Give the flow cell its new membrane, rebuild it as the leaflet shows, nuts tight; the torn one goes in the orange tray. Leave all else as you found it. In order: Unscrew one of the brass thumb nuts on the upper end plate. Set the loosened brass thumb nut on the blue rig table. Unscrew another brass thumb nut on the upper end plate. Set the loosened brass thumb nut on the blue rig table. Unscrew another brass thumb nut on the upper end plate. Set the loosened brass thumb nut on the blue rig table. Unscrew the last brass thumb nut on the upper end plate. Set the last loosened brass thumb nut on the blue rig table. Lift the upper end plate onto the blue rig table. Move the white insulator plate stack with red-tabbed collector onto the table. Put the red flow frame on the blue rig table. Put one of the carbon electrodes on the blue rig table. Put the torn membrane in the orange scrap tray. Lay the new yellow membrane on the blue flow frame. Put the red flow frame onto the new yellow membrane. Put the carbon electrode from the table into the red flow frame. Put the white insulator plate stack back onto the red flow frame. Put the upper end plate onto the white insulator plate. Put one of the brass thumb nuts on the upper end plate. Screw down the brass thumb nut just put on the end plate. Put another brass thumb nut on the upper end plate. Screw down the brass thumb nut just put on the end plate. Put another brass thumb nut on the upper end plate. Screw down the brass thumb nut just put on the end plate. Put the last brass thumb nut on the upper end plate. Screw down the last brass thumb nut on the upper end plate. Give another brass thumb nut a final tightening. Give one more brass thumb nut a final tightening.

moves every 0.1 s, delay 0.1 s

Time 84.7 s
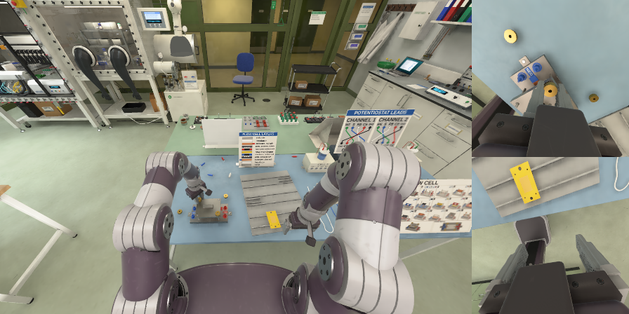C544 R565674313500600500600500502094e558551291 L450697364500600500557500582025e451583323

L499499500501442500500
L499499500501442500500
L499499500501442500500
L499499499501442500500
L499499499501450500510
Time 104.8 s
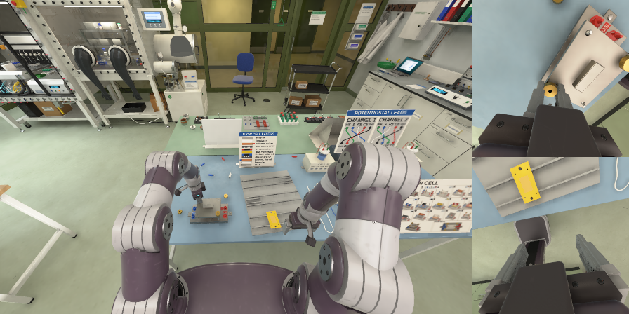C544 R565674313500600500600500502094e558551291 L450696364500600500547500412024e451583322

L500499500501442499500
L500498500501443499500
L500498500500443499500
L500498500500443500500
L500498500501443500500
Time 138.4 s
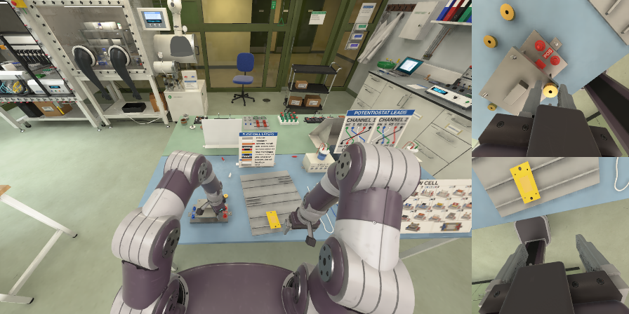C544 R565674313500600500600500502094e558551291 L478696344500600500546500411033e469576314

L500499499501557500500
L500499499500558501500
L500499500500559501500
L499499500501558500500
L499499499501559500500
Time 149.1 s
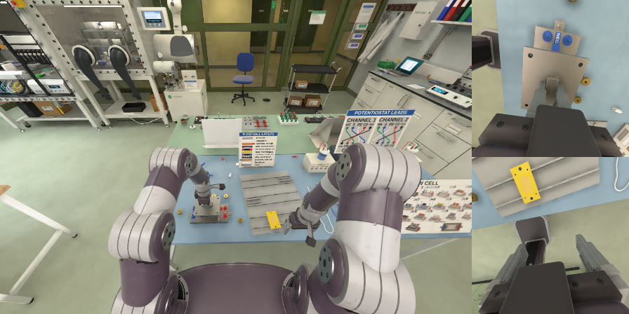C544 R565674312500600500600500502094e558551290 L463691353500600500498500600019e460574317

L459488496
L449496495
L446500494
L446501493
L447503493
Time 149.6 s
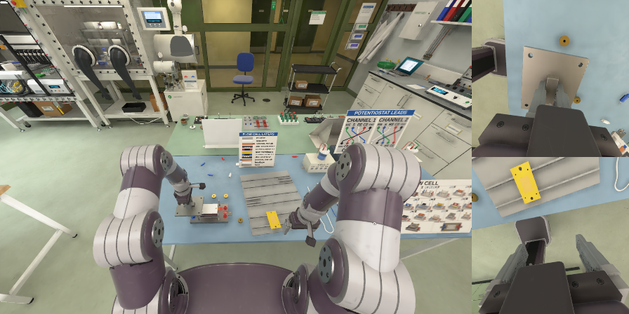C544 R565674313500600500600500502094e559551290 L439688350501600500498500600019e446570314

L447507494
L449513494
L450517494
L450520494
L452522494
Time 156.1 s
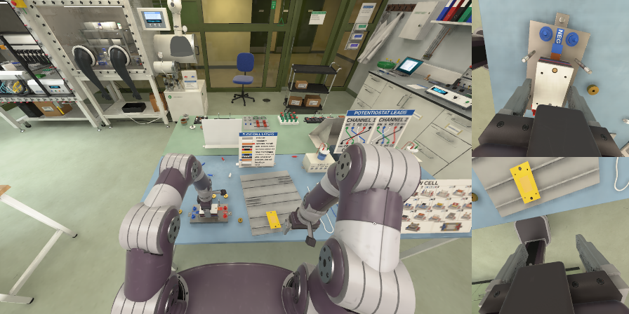C544 R565674313500600500600500502094e558551290 L464704354500600500498500600070e461584322

hold
hold
L499499499
L499499499500500500480
hold
L499500499
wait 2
L499500499500500500494
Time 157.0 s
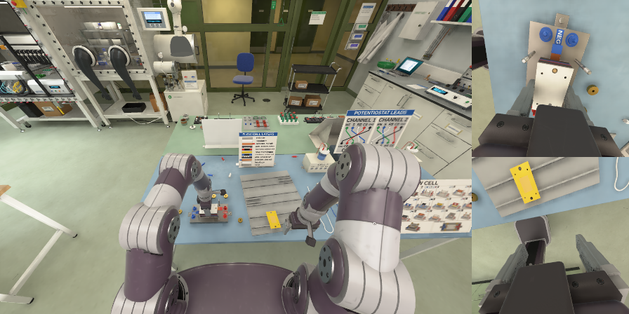C544 R565674313500600500600500502094e558551290 L464704354500600500498500600055e460584322

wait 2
L500490499
L500479499
L500473499
L498473499
L489475504
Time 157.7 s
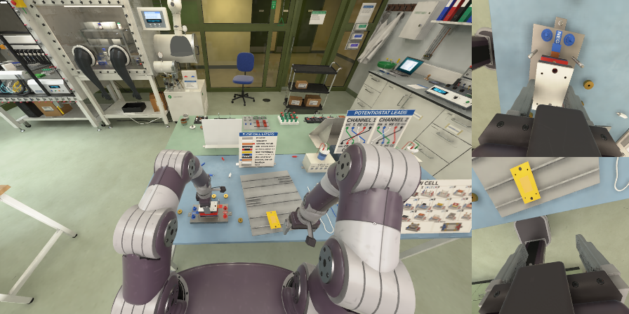C544 R565674313500600500600500502094e558551290 L464696353500600500498500600055e460579319

L478480508
L466489514
L457497518500500500500
L453501519
L453502518
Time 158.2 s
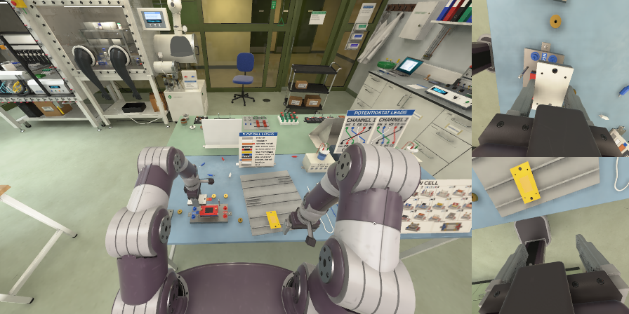C544 R565674313500600500600500502094e558551290 L448690361500600499498501600055e451575319

L454504518
L455508518
L456513518
L457518517
L458521517
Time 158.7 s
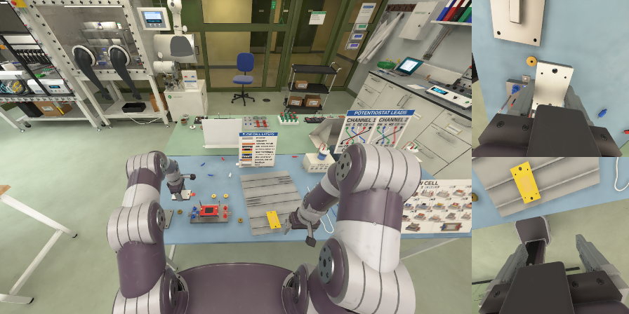C544 R565674313500600500600500502094e559551290 L423695371501600499498501600055e436586323

L461522516
L468524513
L477527509
L488525504
L497521501
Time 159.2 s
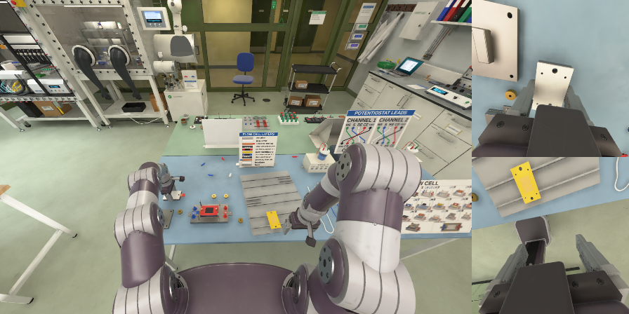C544 R565674312500600500600500502094e559551290 L406710378501600499498501600055e426607327

L500515500
L501511500
L501506499
hold
hold
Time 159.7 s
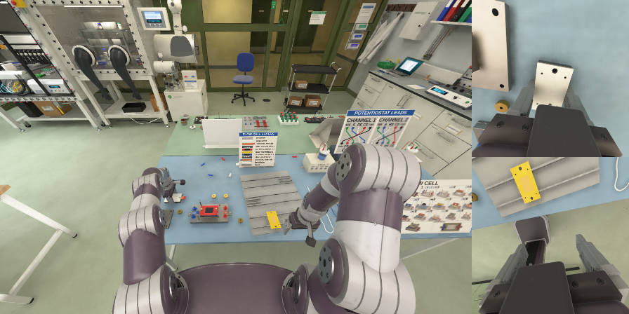C544 R565674313500600500600500502094e559551290 L405717378500600500498500600056e425615328

L501500499500500500512
hold
hold
L500498499
hold
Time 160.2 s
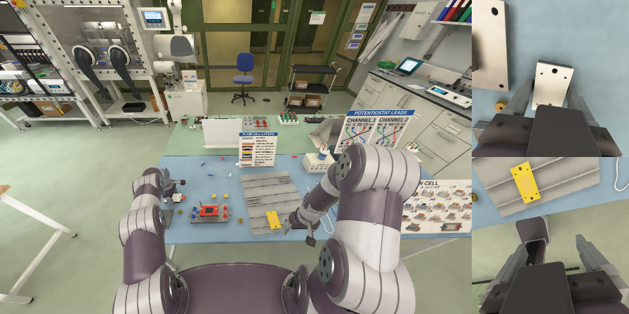C544 R565674313500600500600500502094e559551290 L406717378500600499498501600068e425616328

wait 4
L501499499
hold
L501498499
hold
hold
L501488498
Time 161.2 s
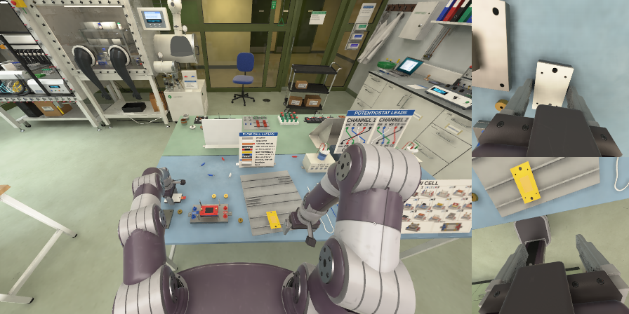C544 R565674313500600500600500502094e559551290 L406716378500600500498500600068e425615328

L502476498
L511469495
L521468490
L531472486
L538477484
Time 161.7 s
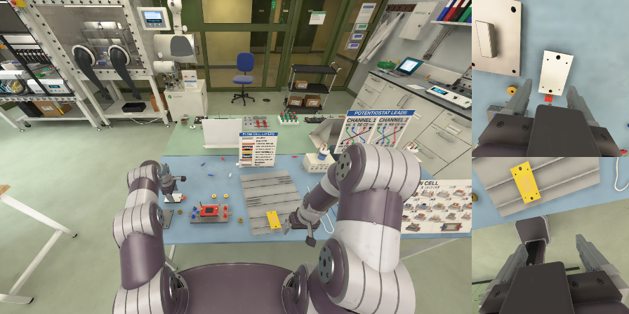C544 R565674313500600500600500502094e559551290 L410705376500600500498500600068e428601326

L542479482
L543480481
L543483481
L544486481
L545491481
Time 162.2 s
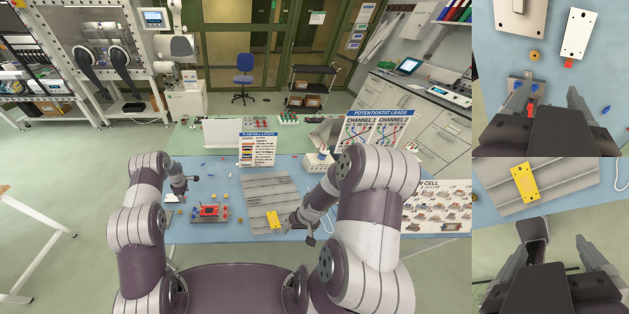C544 R565674313500600500600500502094e558551290 L432694367500600500498500600068e440583322

L546495480
L546497480
L545499480
L538506483
L529514487
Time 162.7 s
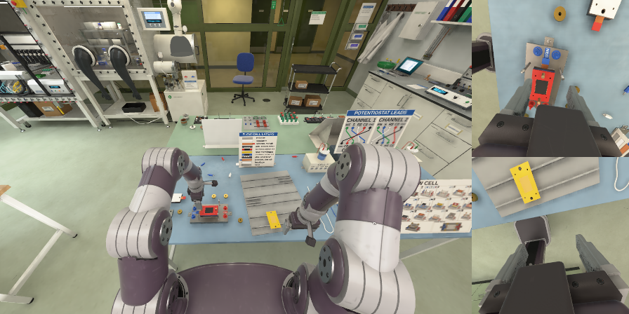C544 R565674313500600500600500502094e558551290 L457691357499600500498500600068e455575318

L515523493
L505528497
L500526499
L500521499
L500512498
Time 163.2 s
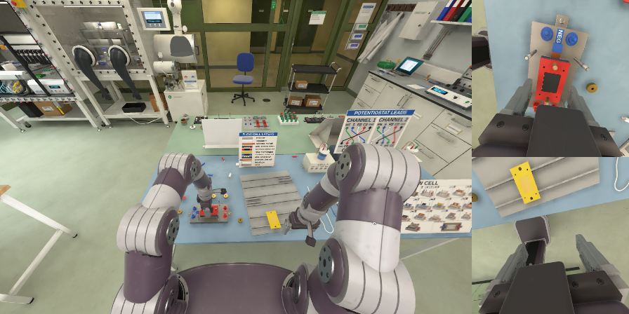C544 R565674313500600500600500502094e558551290 L464703353500600499498501600068e461584321

hold
hold
hold
hold
hold
L499499500
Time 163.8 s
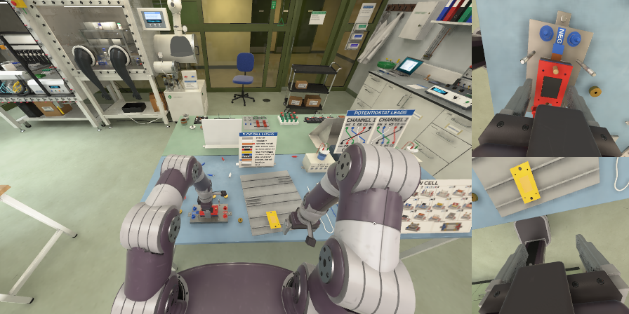C544 R565674313500600500600500502094e558551290 L464706353500600499498500600068e461586322

hold
L499500499
hold
hold
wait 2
L500499499501500500485
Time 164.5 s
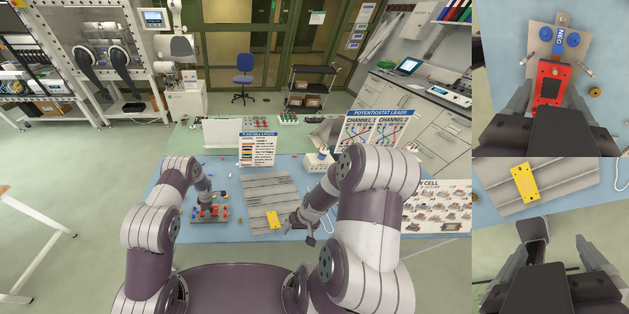C544 R565674313500600500600500502094e558551290 L464707353500600499498501600068e460586322

hold
L499499499
hold
L500499500500500500497
hold
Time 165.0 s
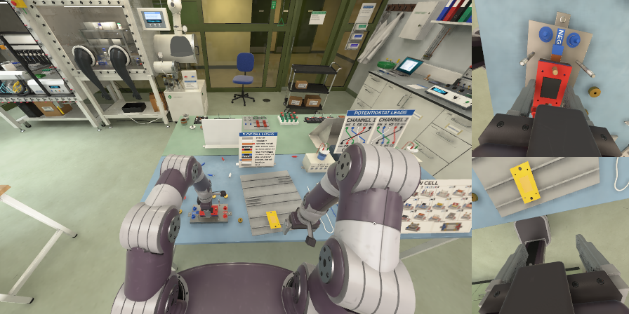C544 R565674313500600500600500502094e558551290 L464707353500600500498500600055e460586322

hold
hold
L499492498
L499484498
L500481499
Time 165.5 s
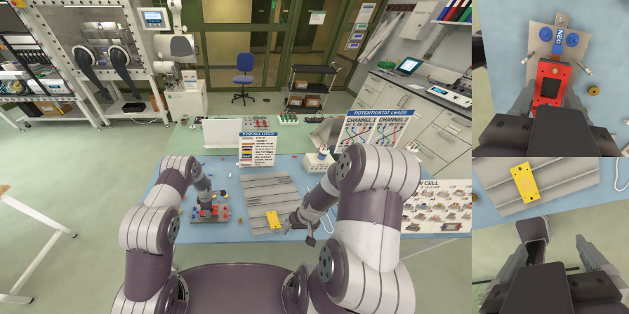C544 R565674313500600500600500502094e558551290 L464704353500600500498500600055e460585322

L500481499
L500482500
L498482500
L494481507
L488481517
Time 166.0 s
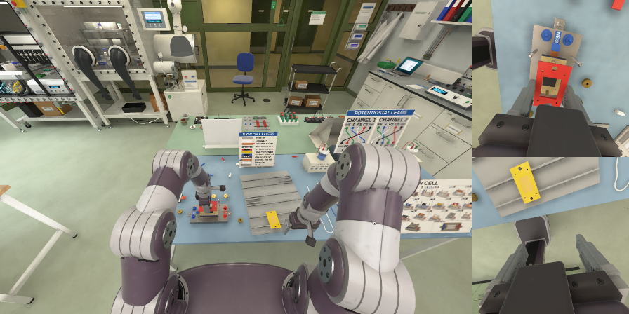C544 R565674313500600500600500502094e558551290 L464694354500600500498500600055e460577318

L480489527
L475497534
L473501537
L472502537
L472503538
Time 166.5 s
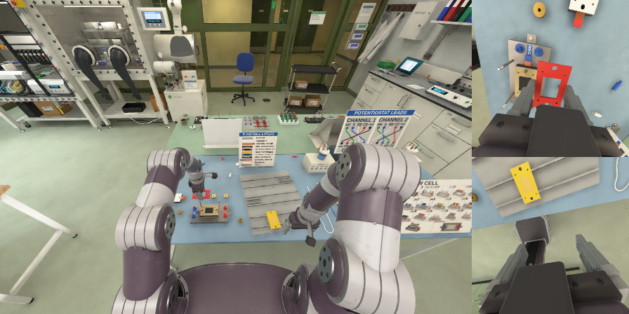C544 R565674313500600500600500502094e558551290 L452691371500600499498501600055e453581323

L475506535
L483521523
L491537511
L497541504
L500537500
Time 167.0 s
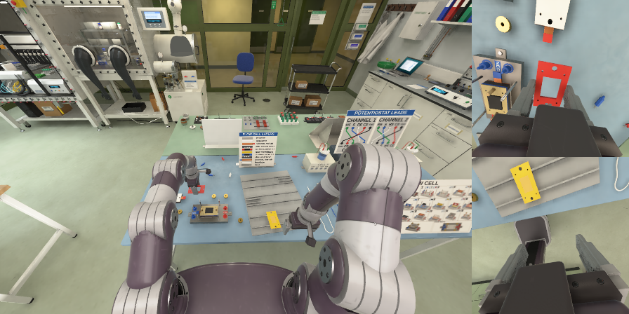C544 R565674313500600500600500502094e559551290 L442703384500600499498501600055e447599330

L501530498
L501523499
L500518499
L500513499
L500507499
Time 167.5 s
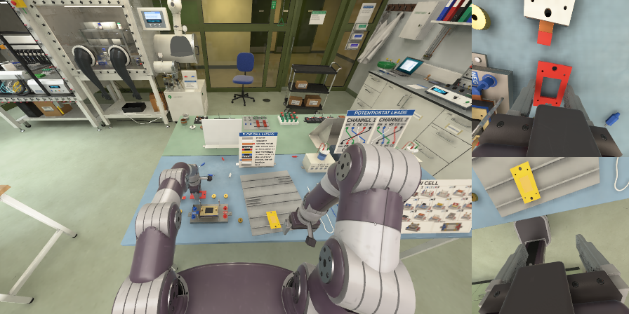C544 R565674313500600500600500502094e558551290 L442717384500600500498500600055e446613332

hold
hold
L500499499500500500513
L500498499
hold
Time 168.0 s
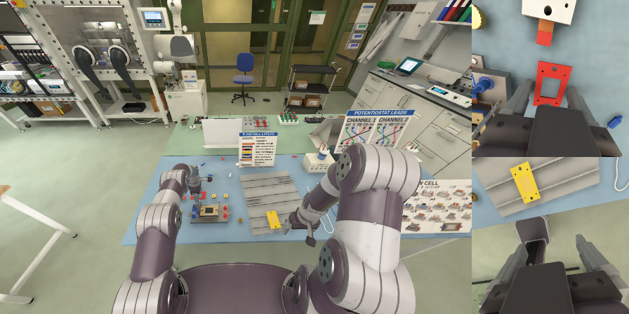C544 R565674313500600500600500502094e558551290 L442718385500600500498500600068e446614332

hold
hold
L500485499
L501471498
L503461495
L506458490500500500495
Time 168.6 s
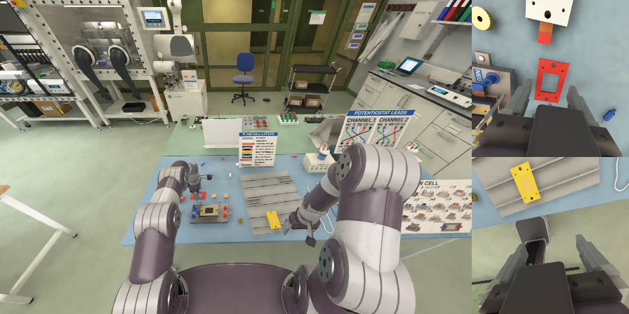C544 R565674312500600500600500502094e559551290 L443712384500600500498500600068e447608332

L511459483
L517463474499500500492
L523474466
L527486460499501500493
L529494458
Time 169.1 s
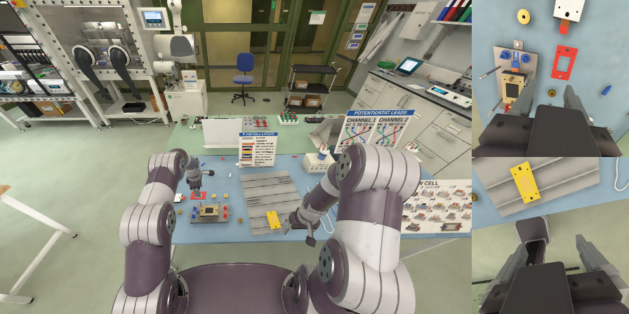C544 R565674313500600500600500502094e558551290 L450692374500600501498499600055e451585325

L528499459499500499496
L524506465
L518513472
L510517483
L503518494
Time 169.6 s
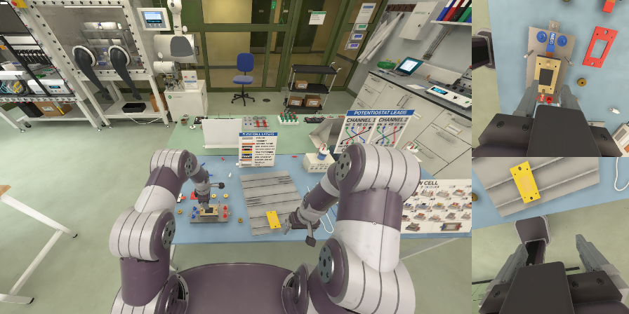C544 R565674313500600500600500502094e558551290 L463694355500600501499499600044e459577318

L500515499
L499511499
L500505499500500500500
hold
L500499499
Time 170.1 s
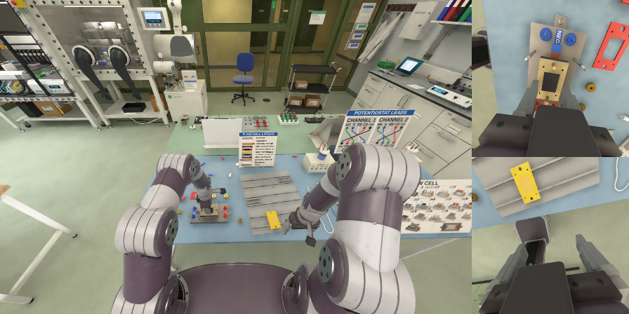C544 R565674313500600500600500502094e558551290 L464701353500600500499500600044e460582320

hold
L499500499
L499505499
L499509499
L500510499
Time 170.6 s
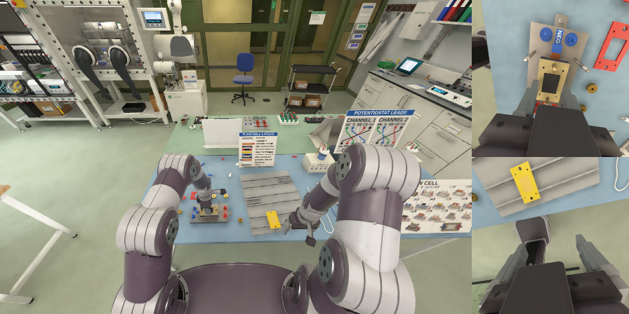C544 R565674313500600500600500502094e558551290 L464703353500600500499500600044e460583321

L500508499
L500504499
hold
hold
hold
L499499499500499500484
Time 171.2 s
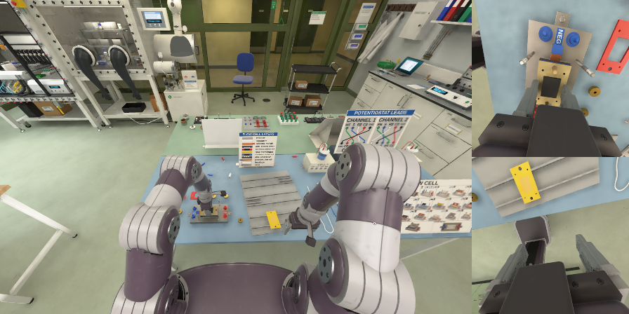C544 R565674313500600500600500502094e558551290 L464706353500600500499500600044e460586322

hold
hold
hold
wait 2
L500489499
L500478499
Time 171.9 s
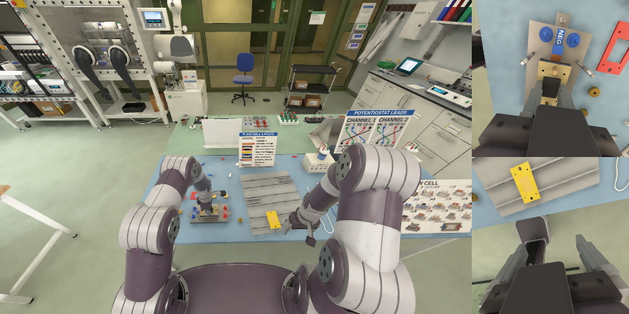C544 R565674313500600500600500502094e558551290 L464706353500600500498500600031e460586322

L500473499
L497473498
L485475494
L471481488
L459490483
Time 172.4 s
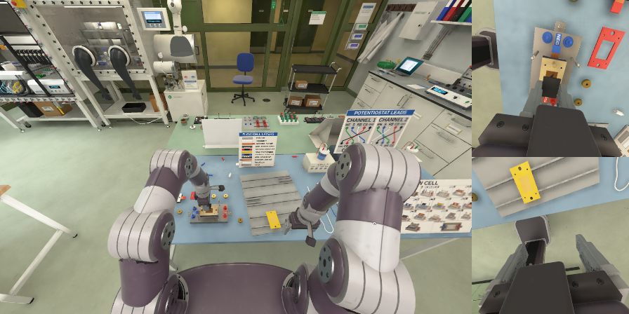C544 R565674313500600500600500502094e558551290 L461693352500600501498499600031e458575317

L453500481
L451508481
L453515481
L456523482500501501500
L461530484
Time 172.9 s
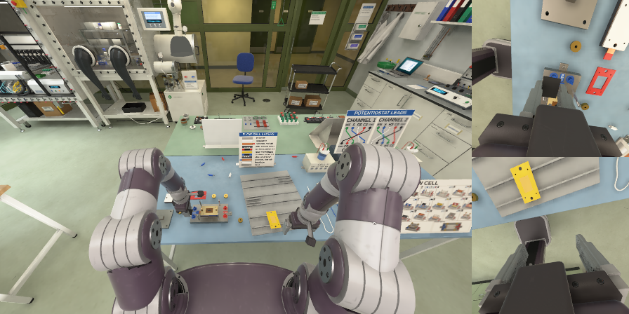C544 R565674313500600500600500502094e559551290 L437694343501600500498500600031e442573313

L469535487
L479535490
L489530494
L496523497
L500517499
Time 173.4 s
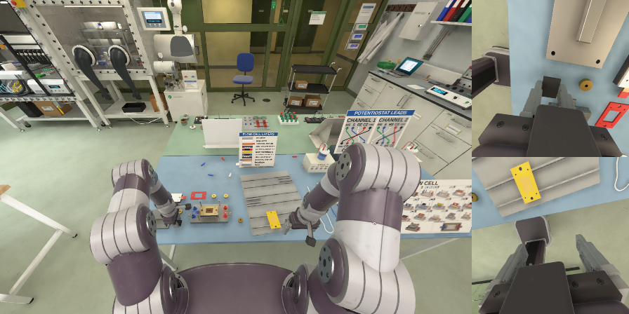C544 R565674313500600500600500502094e559551290 L423712338501600500499500600031e430588317

L501513499
L500507499
hold
hold
L500500499500500500513
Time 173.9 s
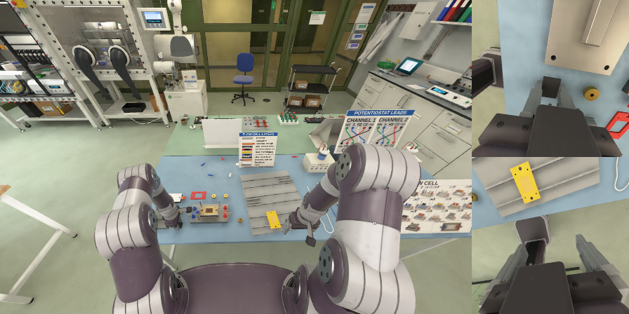C544 R565674313500600500600500502094e558551290 L423717338500600500499500600031e429593319

L500499499
hold
hold
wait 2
R490501509500494500500 L500485499
R479503519500487500494 L499472499
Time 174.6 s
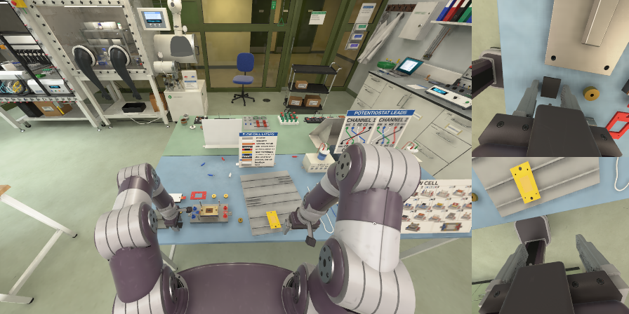C544 R565674313500600500600500502094e559551290 L423717337500600500499500600044e429593318

R471504527501482500500 L494465498
R466505532501479500497 L487462495
R463505534500478500500 L478461493
R462505534501477501496 L472462492
R460506532501476501500 L470462492
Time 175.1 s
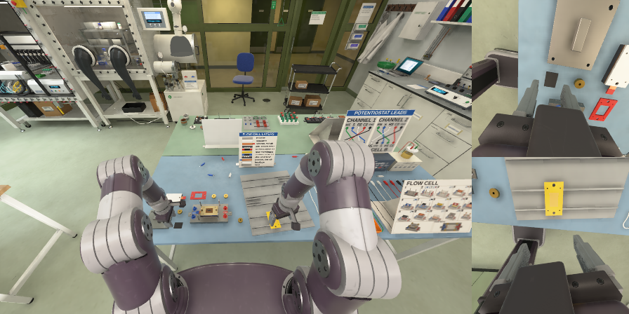C544 R549677328501600499594499535085e548556300 L417699336500600501499499600044e428577310

R458506530501476501497 L471464492
R457507526501477501500 L476474492
R455507523501477501497 L481483494499500501500
R453507520501479501500 L489491496
R452507517501480501497
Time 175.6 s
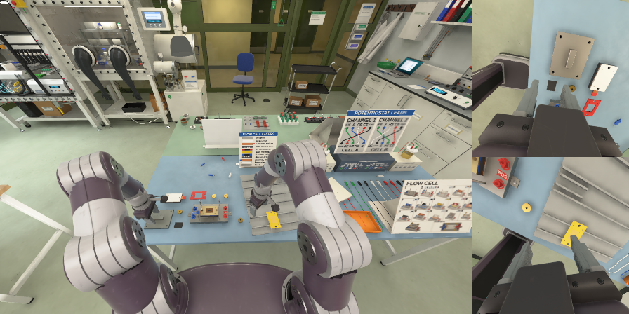C544 R526681343501600499569500572075e535564309 L404683332500600501499499600044e423566301

R452508513500481501500
R450508510500482502500
R450508507501482502500
R450507505501482501495
R450508504501482501500
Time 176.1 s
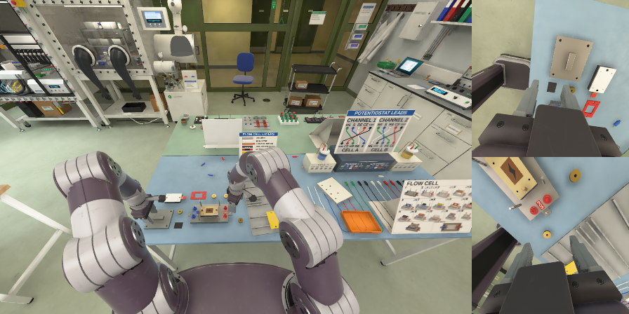C544 R499686350501600499539500592072e519573313 L403683332500600500499500600044e423566300

R450508504501482501497
R451507504500483501500
R454507504500484501500
R462506503501486501500
R473504502501490502500
